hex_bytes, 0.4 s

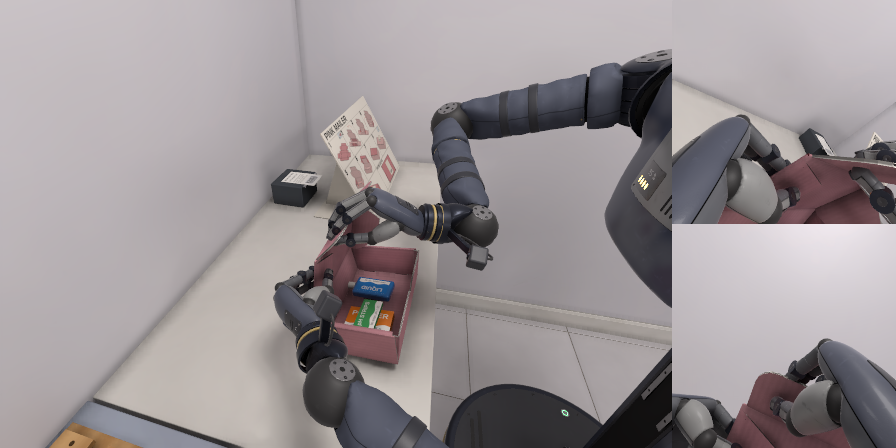R -11 306 416, -88 47 -7, -47 -87 14, 0, tips 17 41 123, 20 53 125, 5 51 125, -12 50 122, -27 51 109. L -50 384 421, 33 14 93, 94 1 -34, 3, tips 13 -27 123, 20 -44 123, 4 -45 124, -13 -47 121, -28 -49 108. Base. Camera 543, -2 56 83, 100 4 0

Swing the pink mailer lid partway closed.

8047D67EF5F87E8730FF17FA7F480C80080080080080080080080080080080080080F801802800800800FFF800800800800800800800800800800800800800800800800800800
